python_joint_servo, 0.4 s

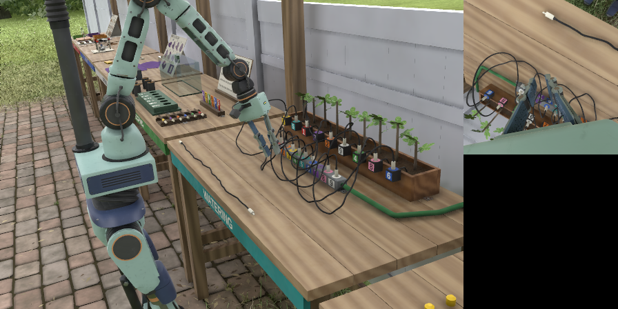R joints 11 17 -2 126 -20 20 -36, 475 -137 1028, 28 -20 -94, -61 72 -33, 24. Torso joints 440. Base. Camera -160 -1485 1595, 32 87 -36, 92 -38 -9
arm.servo_j([0.184, 0.297, -0.039, 2.196, -0.356, 0.349, -0.623])
arm.gripper.move(0.024)
torso.move(0.440)
base.move(0.000, 0.000, 0.000)

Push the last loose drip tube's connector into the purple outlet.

arm.servo_j([-0.009, 0.293, -0.130, 2.255, -0.621, 0.485, -0.513])
